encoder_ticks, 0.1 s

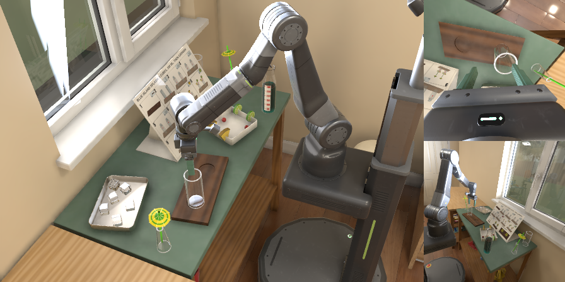R joints -42 31 92 0 57 17, 441 256 183, 0 0 -100, -42 91 0, 78. Torso joints 469. Base. Camera -104 1158 1220, 34 -66 -67, -91 -41 -6
1572,2399,3095,2050,2696,2242,78,469,0,0,2048

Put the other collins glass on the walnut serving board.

1634,2380,3108,2047,2699,2187,78,469,0,0,2048
